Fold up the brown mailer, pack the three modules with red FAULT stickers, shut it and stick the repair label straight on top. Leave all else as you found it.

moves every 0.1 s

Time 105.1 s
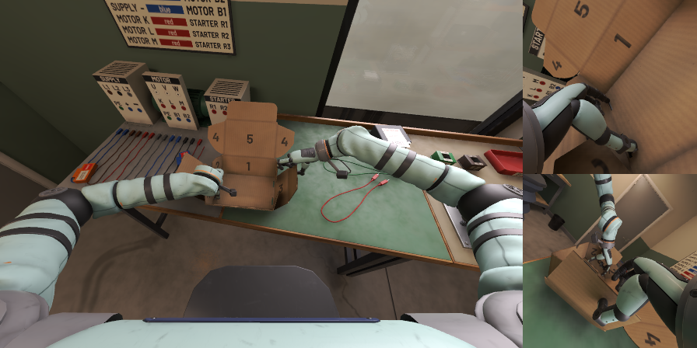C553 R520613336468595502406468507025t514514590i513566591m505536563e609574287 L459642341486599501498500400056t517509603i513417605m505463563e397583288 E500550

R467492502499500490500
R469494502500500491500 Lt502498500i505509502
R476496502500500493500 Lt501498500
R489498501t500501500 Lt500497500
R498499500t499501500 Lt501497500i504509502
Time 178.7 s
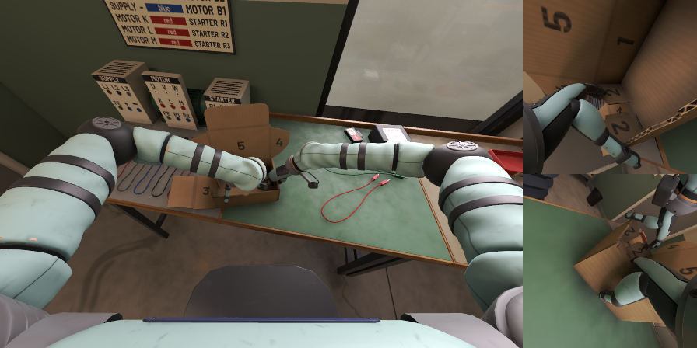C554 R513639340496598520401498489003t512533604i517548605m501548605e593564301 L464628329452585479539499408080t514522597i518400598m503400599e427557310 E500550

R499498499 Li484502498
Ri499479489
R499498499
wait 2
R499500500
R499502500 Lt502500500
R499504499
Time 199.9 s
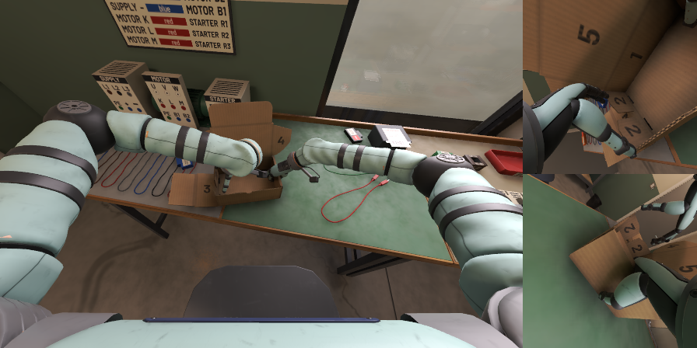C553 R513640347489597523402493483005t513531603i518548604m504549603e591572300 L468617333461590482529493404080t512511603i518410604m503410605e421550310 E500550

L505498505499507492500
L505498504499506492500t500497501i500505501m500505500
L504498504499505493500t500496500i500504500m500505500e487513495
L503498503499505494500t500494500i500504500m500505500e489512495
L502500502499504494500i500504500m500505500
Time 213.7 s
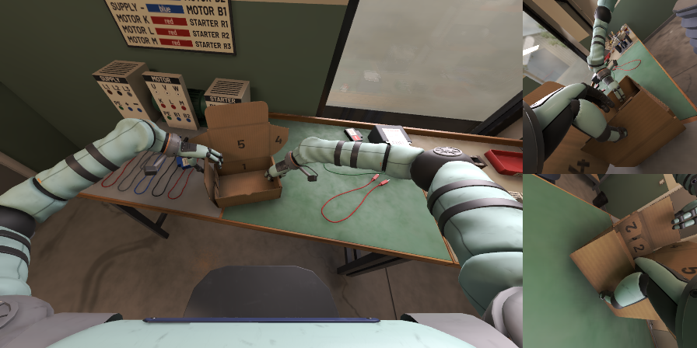C553 R513640347495597524402500481003t512532603i517548604m503548604e590569302 L462607335523597504405523482041t513488604i518434605m503434605e382576275 E500550

L529499506499500506500t499498500
L529503505499500505500
L526505505499500503500
L521505504500500502500
L512502502t500497500
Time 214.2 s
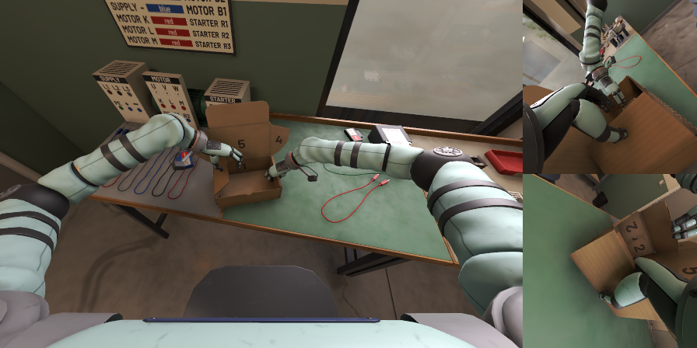C553 R513640347495597524402499481003t512532603i517548604m503548603e590569302 L475609338515599503403516482042t512489605i518434605m503434605e391576286 E500550

Lt500496500
L500499500500500500500t500495500
hold
hold
L492493498
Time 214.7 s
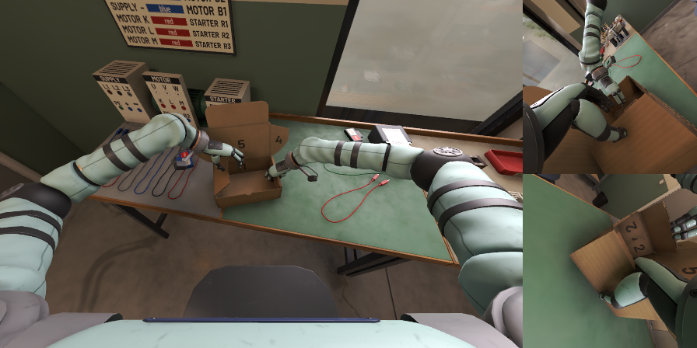C553 R513640347495597524402499481003t512532603i517548604m503548603e590569302 L475609338515599503403515481040t512488605i518434605m503434605e391576287 E500550

L483487496t501497499i500499500m500498500
L481483496
L483481497t501500500i500498500m500498500
L487480497t500505500i500495500m500496500
L489480498t500504500i500498500m500499500
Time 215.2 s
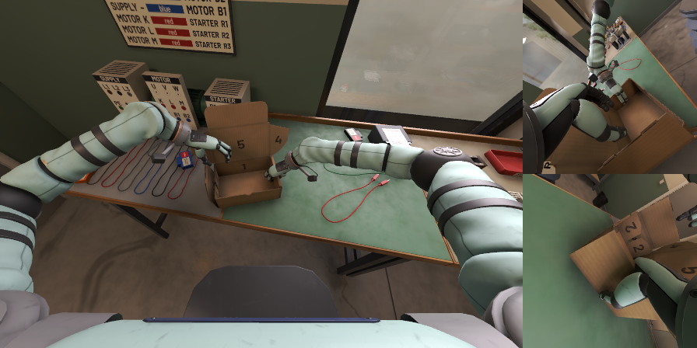C553 R513640347495597524402500481003t512532603i517548604m503548604e590569302 L466599336515599503403516481044t513488604i518431605m503431605e385570283 E500550

L487487498t500508500i500494500m500494500
L481495496500500500500t500503500i500499500m500499500
L473499494501499499500t500508500i500494500m500493500
L466500492t500502500i500499500m500499500
L461500491501499499500t500507500i500493500m500493500
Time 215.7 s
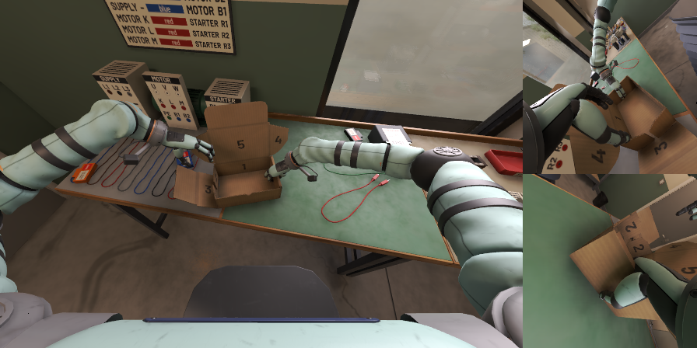C553 R513640347495597524402500481003t512532603i517548604m503548604e590569302 L452597333516599505403517481056t513495604i518426605m503426605e378566274 E500550

L460501491501499498500t500502500i500498500m500498500
L461501491501499498500t500507500i500493500m500493500
L464500492501499499500t500502500i500498500m500498500
L470500494501499499500t500507500i500493500m500493500
L478501495t500506500i500494500m500494500
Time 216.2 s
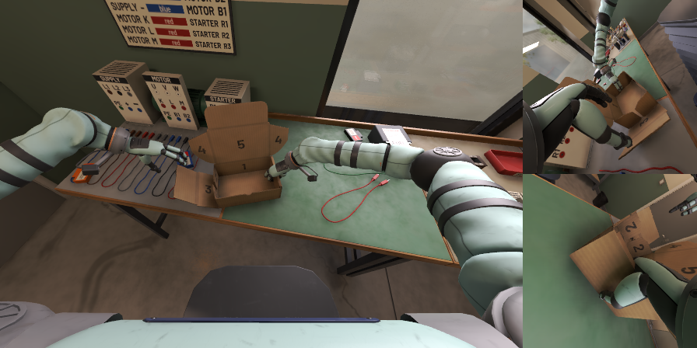C553 R513640347495597524402500482003t512532603i517548604m503548603e590569302 L433598329520598508405521479071t513502605i518418606m503419605e370562260 E500550

L488500497501500500500i500495500m500495500
hold
hold
hold
L486510498499501499500
L471520495498501498500
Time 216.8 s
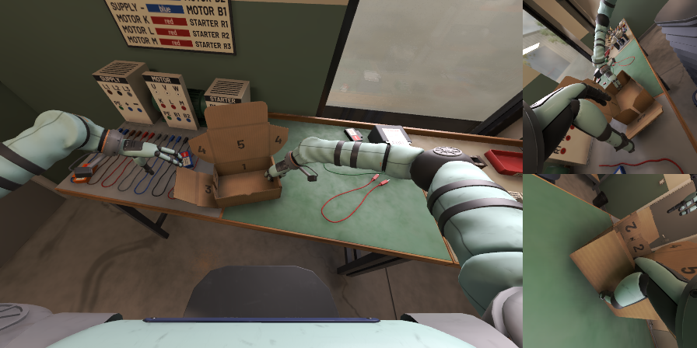C553 R513640347495597524402500481003t512532603i517548604m503548604e589569302 L428600328520598508404521480078t512506604i518415606m503416605e368562256 E500550

L465525494498502498500
L465527494499502498500
L474526496499501499500
L485524498499501500500
L496520499
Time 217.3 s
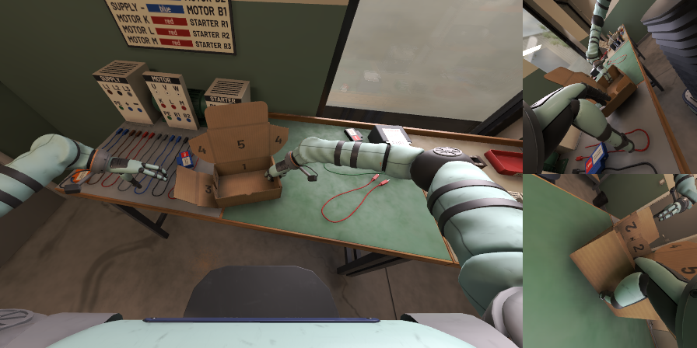C553 R513640347495597524402500482003t512532603i517548604m503548603e590569302 L413614326524597505405525482078t512506604i518415606m503416605e369568252 E500550

L503518500
L505515501e503508504
L507512501e502505503
L510504502
L515495503
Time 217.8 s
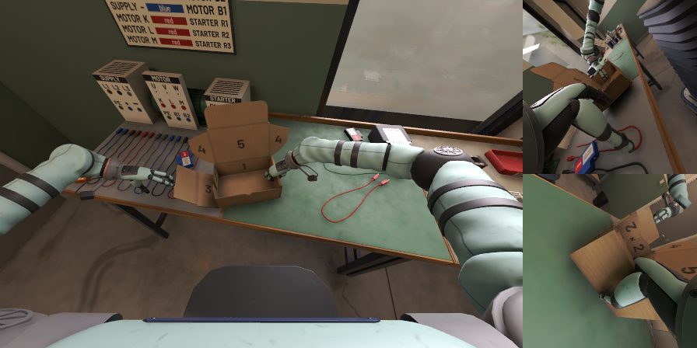C553 R513640347495597524402500482003t512532603i517548604m503548603e590568302 L416621326524597505405524482078t512506604i518415606m503416605e370572253 E500550

L523483504
L531474506
L534476507
L531483506
L518491503
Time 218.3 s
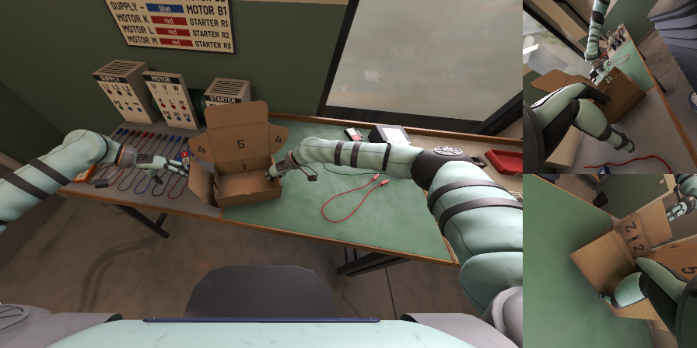C553 R513640347495597524402500481003t512532603i517548604m503548603e590568302 L431612329523597505405523482078t512506604i518415606m503416605e371570259 E500550

L506497500
hold
L500499500
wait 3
L500500501
hold
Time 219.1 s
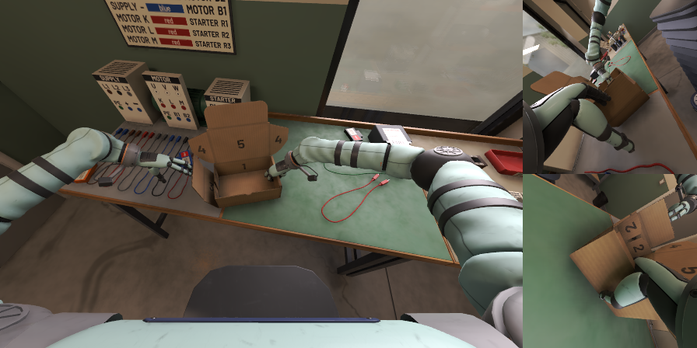C553 R513640347495597524402500481003t512532603i517548604m503548604e590568302 L433611330524597505405524482078t512506604i518415606m503416605e372571260 E500550

L500499500
hold
hold
L513499502500500498500
L527500505501500495500
L533501507502500493500
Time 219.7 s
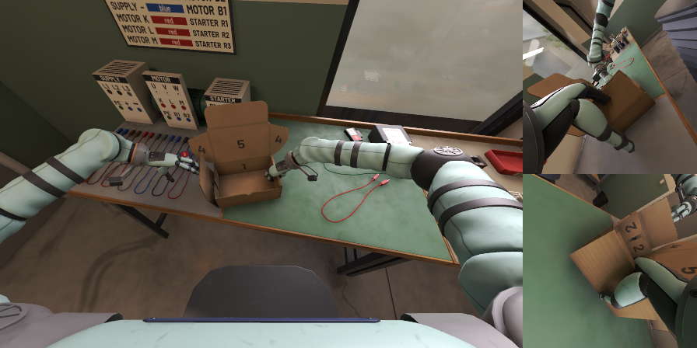C553 R513640347495597524402500482003t512532603i517548604m503548603e590568302 L440612331528596506406529482078t512506604i518415606m503416605e374573262 E500550

L533502507502500491500
L533506506502500487500
L531510505503500483500
L526513505503499484500
L521514504503499488500i500499499
